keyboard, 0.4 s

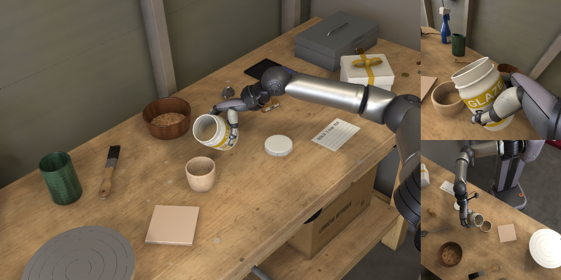R -47 740 905, -37 84 -39, -79 -7 61, 69, tips 13 -2 104, 17 80 106, 2 79 106, -11 79 102. Camera 1724, -6 64 77, 100 9 0

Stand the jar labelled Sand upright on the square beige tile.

> a1 f17 s2 i11 l7 x15
